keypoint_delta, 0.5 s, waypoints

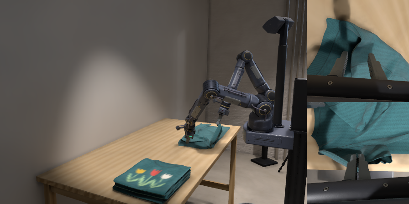R 475 452 1866, -34 94 1, 42 14 90, 3. L 243 570 1837, -7 82 57, -9 -57 81, 40. Base. Camera 604, 0 16 99, 100 0 0

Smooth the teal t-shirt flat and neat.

R500500500502501504498499496 L499502516501504495500497505 B500500500
